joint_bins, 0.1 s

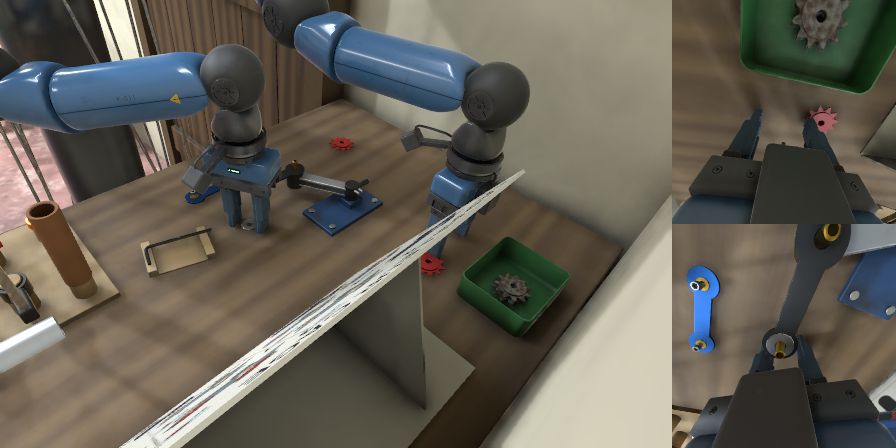R joints -43 10 93 0 -103 -79, 385 67 832, 0 0 -100, 85 52 0, 34. L joints 6 30 64 1 -94 -5, 609 270 840, 1 -1 -100, 2 -100 1, 60. Torso joints 707. Base. Camera 808 -184 1276, -51 53 -68, 68 73 6

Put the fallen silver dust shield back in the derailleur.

128 128 129 128 128 128 91 125 128 135 128 121 131 173 128 128 128 128
